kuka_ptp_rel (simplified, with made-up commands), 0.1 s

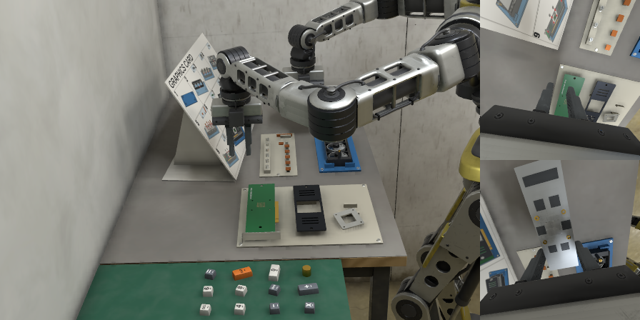R joints 88 10 -99 74 -89 80 -55, 489 -6 70, 0 0 -100, -87 -49 0, 57. L joints 71 62 -65 89 -99 97 -37, 469 374 123, 0 -1 -100, -88 -47 0, 27. Torso joints 436. Base. Camera -186 1391 722, 48 -75 -46, -86 -51 -7

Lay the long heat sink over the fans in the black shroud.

R: PTP_REL {A1 0.30, A2 -1.93, A3 0.23, A4 1.32, A5 0.00, A6 0.37, A7 3.23}
R: GRIP(46.1)
L: PTP_REL {A1 0.00, A2 0.05, A3 0.01, A4 -0.12, A5 0.01, A6 -0.01, A7 -0.17}
